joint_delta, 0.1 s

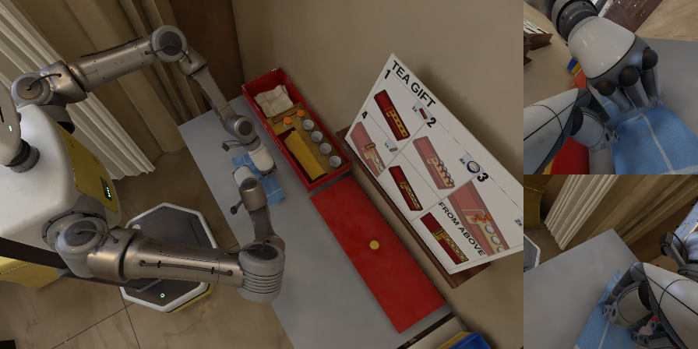R joints 75 54 -119 105 -24 2 74, 516 -103 16, 21 5 -98, -5 100 4, 0, tips 17 43 132, 18 58 134, 7 48 69, -11 46 60. L joints 85 24 -122 84 4 -2 73, 603 -100 16, 21 -2 -98, -3 100 -3, 0, tips 17 -43 133, 18 -58 135, 7 -48 69, -11 -46 61. Torso joints 758. Base. Camera 405 -563 1169, 14 37 -92, 87 -48 -6

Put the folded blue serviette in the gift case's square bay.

R500500500500500501500500t501514494i502484493m500500499r500500500 L499501501501500500499500t501483493i503518492m500500499r500499499 B500500500
